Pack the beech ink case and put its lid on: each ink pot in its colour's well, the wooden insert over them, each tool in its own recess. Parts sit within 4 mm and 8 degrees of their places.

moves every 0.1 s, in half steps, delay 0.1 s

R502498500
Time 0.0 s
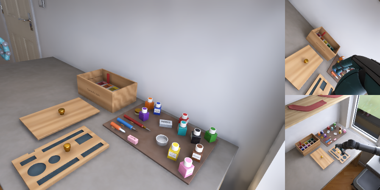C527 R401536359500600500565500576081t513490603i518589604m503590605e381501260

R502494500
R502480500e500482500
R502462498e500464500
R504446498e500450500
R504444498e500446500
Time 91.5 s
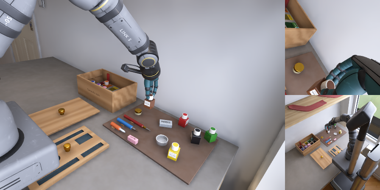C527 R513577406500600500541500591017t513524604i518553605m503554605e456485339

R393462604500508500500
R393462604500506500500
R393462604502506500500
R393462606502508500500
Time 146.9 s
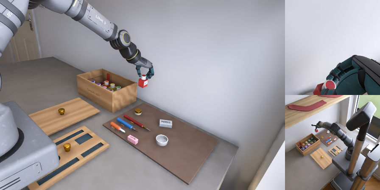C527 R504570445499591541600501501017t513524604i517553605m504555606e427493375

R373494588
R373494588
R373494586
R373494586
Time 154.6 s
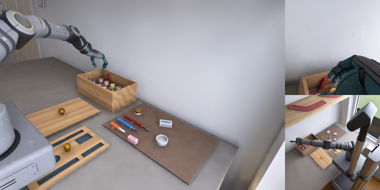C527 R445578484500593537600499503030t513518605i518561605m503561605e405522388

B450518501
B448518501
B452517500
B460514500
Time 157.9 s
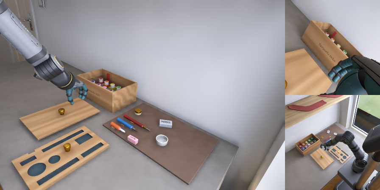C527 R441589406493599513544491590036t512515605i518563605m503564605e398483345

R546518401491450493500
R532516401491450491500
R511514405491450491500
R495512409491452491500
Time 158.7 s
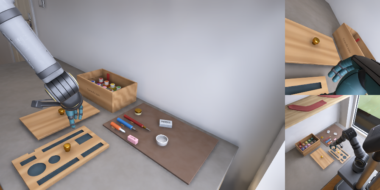C527 R447594377499600502493498600036t512515605i518563605m503564605e408484340

R493534419
R496538431
R497530455
R499518476
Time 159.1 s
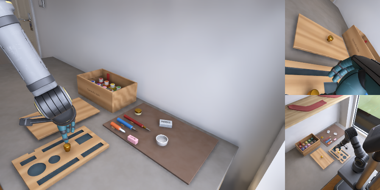C527 R445599364500600501486499599036t512515605i518563605m503564605e412485339

hold
hold
hold
hold
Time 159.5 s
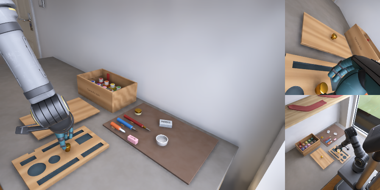C527 R445601361500600500486500599036t512515605i518563605m503564605e414486339

hold
hold
R500500502
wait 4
R502514500
R504528498498500502500e514524522
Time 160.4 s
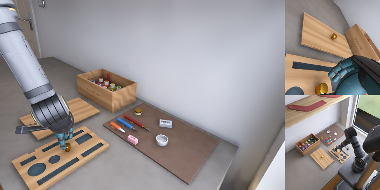C527 R445601361500600500486500599036t512515605i518563605m503564605e414486339

R504540498
R504540500
R502530500
hold
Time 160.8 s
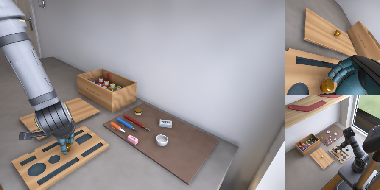C527 R445607361499600499486501599036t512515605i518563605m503564605e416490342

R500506500
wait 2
Rt500506500i500496500m500495500
hold
Rt500506500i500496500m500495500
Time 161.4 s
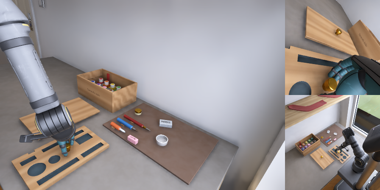C527 R445608361499600499486501599034t512516605i518563605m503563605e418492343

Rt500506500i500496500m500495500
Rt500505500i500496500m500495500
Rt500505500i500496500m500495500
Rt500505500i500496500m500494500
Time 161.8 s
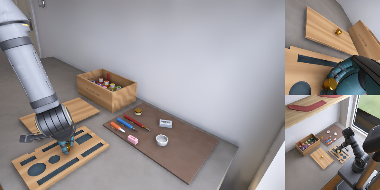C527 R445608361499600499486501599021t513523605i518557605m503556605e418492343

Rt500500499i500496501m500494500
Rt500499499i500496500m500494499
Ri500495500m500499500
Ri500493500
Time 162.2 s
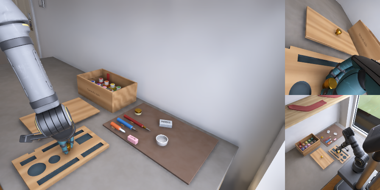C527 R445608361499600499486501599015t513524604i518553606m503550606e418492343

Rt501506499i499496499m500498499
Rt501513497i499493497m501495498
Rt502517495i499491496m501494497
R500484500t501512497i500494497m500496498
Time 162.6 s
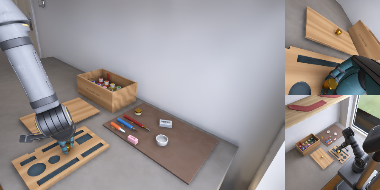C527 R445608361499600499486501599012t513525604i518551605m503549605e418492343

R500456500
R500424500t501510497
R500398500
R500384500t501512496i499493498
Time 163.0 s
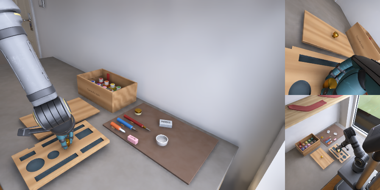C527 R445601361500600499486501599012t513525604i518551605m503548605e415488341

R500376500t501514496i499492498m501496499
R500382498t501515495i499491497m501495498
R502390498
R502416498
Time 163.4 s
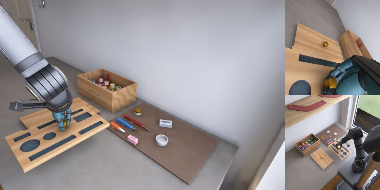C527 R445583361500600500486500599011t513526604i518551605m503548605e404477329

R502448500t500515495
R500474500
hold
hold
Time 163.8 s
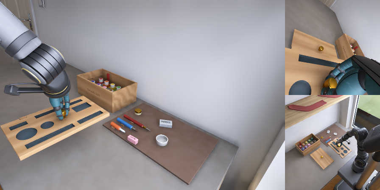C527 R445574361500600499486501599011t513526604i518550605m503548605e398473321

hold
R502498500
B504502500
B515506500
B528510500
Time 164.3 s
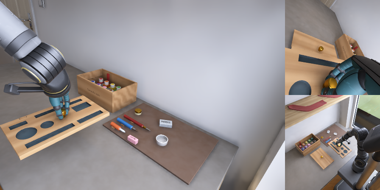C527 R445574361500600500486500599011t513526604i518550605m503548605e398473322

B535512500
B531511500
B518506500
hold
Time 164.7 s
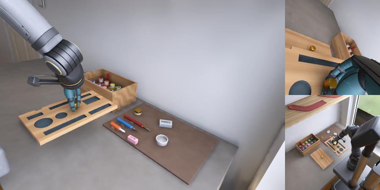C527 R451575375499600499486501599011t513526604i518550605m503548605e403473334

hold
hold
hold
R502490502
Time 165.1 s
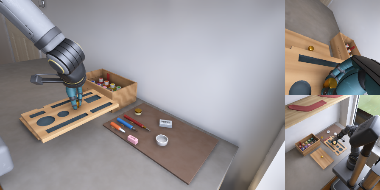C527 R451574375500600500486500599011t513526604i518550605m503548605e404473335

R502482502
R506470521
R513466542
R522468571500506500500
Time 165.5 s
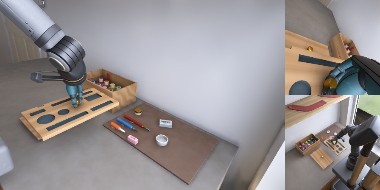C527 R451572376500600499486500599011t513526604i518550605m503548605e403472334

R530478588502514500500
R537486593502526500500
R542492587504538498500
R535496581504548498500
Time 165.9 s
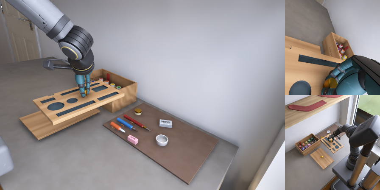C527 R455568388499600500492500600011t513526604i518550605m503548605e404473339

R523498575506552499500
R508500573506552499500
R496500572506552499500
R486502571506554499500
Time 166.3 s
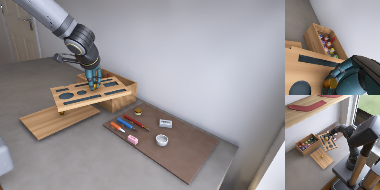C527 R460568400500600502518498598011t513526604i518550605m503548605e403475343

R482504570506554499500
R485506575504554498500
R492506582504554498500
R503506591504554498500
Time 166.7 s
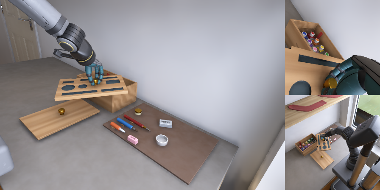C527 R458569412502600504545496589011t513526604i518550605m503548605e400475346

R509506600506552499500
R512504604506552499500
R512500602506550497500
R510496586506544497500
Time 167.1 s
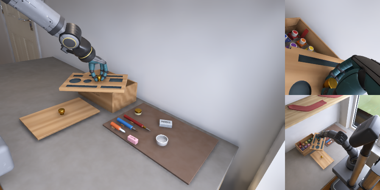C527 R459571427502600505569494572011t513526604i518550605m503548605e391483361

R509496563504536496500t500515495m500496499e423604574
R509498543504530496500e430612562
R513502528502526498500e426652564
R503498527502518498500e427688556
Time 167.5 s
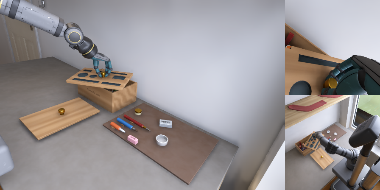C527 R461571438505600507583492555011t512526604i518550605m503548605e379500375

R495494524502508498500e449662538
R488492521e470604517
R493494511502498498500
hold
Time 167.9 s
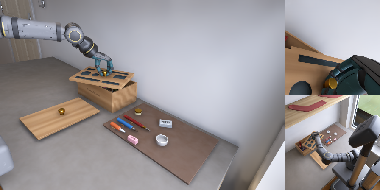C527 R461571442506600507587491549011t512526604i518550605m503548605e370524383

hold
hold
hold
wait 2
R503498494
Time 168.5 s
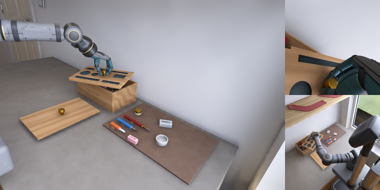C527 R461571442507600507587491549011t512526604i518550605m503548605e369526383

hold
R502496496
hold
R502496498
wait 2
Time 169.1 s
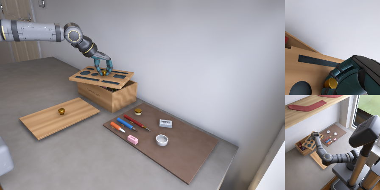C527 R461571442507600507587491549011t512526604i518550605m503548605e369526383

R490494479498494502500
R479490457498486504500
R467484436495480505500
R459482423493476505500
R456480414491474505500e458456467
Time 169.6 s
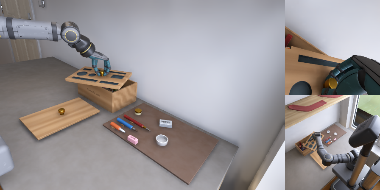C527 R459570439506600507585492553011t512526604i518550605m503548605e366523381

R454480414491474507500
R457482418491474507500
R464484431491478505500
R475490453
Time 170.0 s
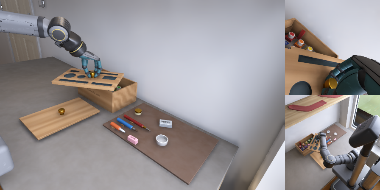C527 R451567424502600503576497565011t512526604i518550605m503548605e359516376

R487494474496492504500
hold
hold
hold
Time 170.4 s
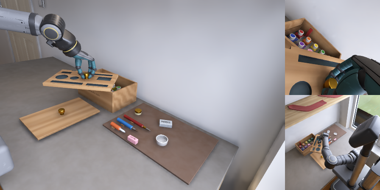C527 R447566418500600500571500570011t512526604i518550605m503548605e357513373

hold
Re503484494
Re510452483
Re521426472
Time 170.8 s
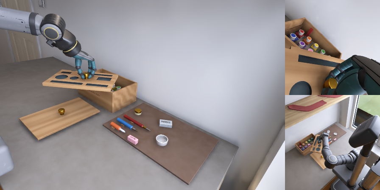C527 R447567418500600500571500570011t512526604i518550605m503548605e357512373

R502496498e532410464
Re541408458
Re547410457
Re551418456
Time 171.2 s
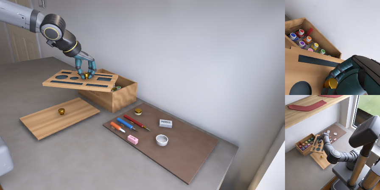C527 R447567418499600500572500570011t512526604i518550605m503548605e361500368

Re553426456
Re545446463
hold
hold
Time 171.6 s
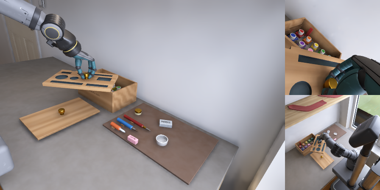C527 R447567418500600500571500570011t512526604i518550605m503548605e369488362

hold
hold
Rt502515495
hold
R502498500
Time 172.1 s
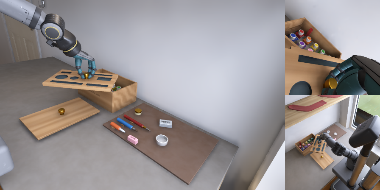C527 R447566418500600500571500570011t512526604i518550605m503548605e371486360

R505508505507496495500
R513518514513492489500
R518528520518490486500e562472489
R523532525518490484500e547492510
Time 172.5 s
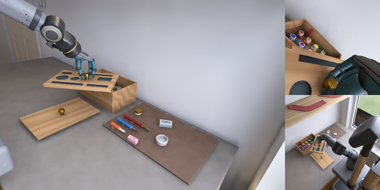C527 R448567419501600501571498571011t513526604i518550605m503548605e373485359

R520528522516498484500e516510522
R510520515514510487500e489520523
R499508508509524493500e485508504
R488498497504538498500e504484480
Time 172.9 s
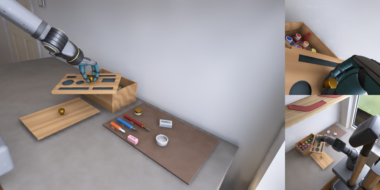C527 R451572423510599512568485572011t513526604i518550605m503548605e378485361

R485490494502546504500e532466464
R488484497501548506500e549464461
R496482514501550506500e555478480
R508482535499550508500e549498508
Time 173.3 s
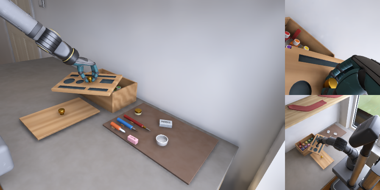C527 R449572423513599511582483555011t513526604i518550605m503548605e380482358

R516482554499550508500e542518533
R521486563499550508500e534534550
R522490567499542508500
R524496571499530506500
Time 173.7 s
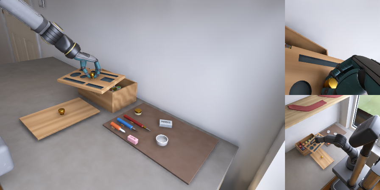C527 R451569430512599507594486531011t513526604i518550605m503548605e387483361

R527500576
R531504580
R533506580502502500500
R535508583
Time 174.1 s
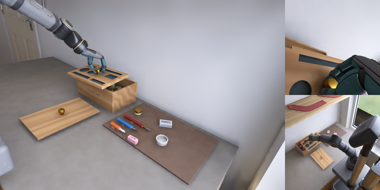C527 R455569442510599505598489518011t513526604i518550605m503548605e392491370

R537508583
R537508583
R532512570
R522518549
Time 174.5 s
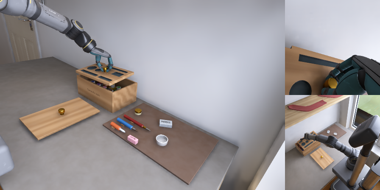C527 R461571455510599505598489518011t513526604i518550605m503548605e399503378

R515518530
R509512513
hold
hold
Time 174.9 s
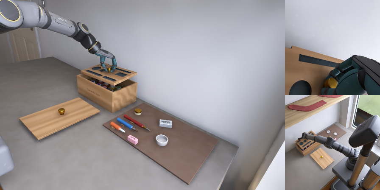C527 R464574462510599506598489518011t513526604i518550605m503548605e403512382

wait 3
R500496500
hold
R498496500t500516495i500492498
hold
hold
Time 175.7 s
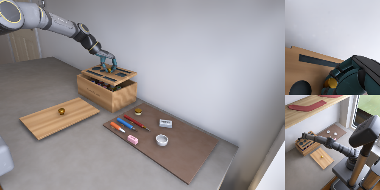C527 R464575462511599506598489518011t513526604i518551605m503548605e403513382

hold
R500504496
R501512494502500498500
R499518492504500496500
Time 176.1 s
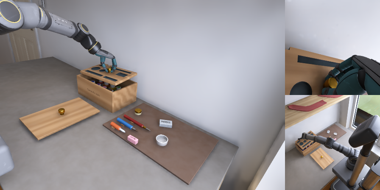C527 R464575462511599506598489518011t512527604i519551606m503549605e403512382

R497520492
R493514493
R491510493t502514495i499491497
R489506495
